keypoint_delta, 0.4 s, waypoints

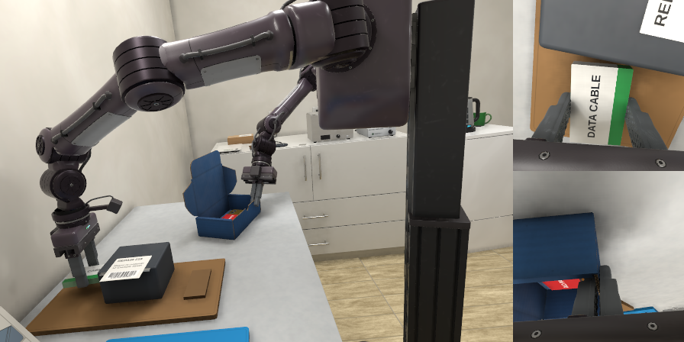R -41 356 950, -24 77 -59, 93 0 -37, 3. L -408 354 601, 0 100 0, 13 0 -99, 54. Base. Camera 1227, -3 26 97, 100 10 0

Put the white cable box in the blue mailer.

R500501500504499498495499501 L501444501498500510503500488 B500500500
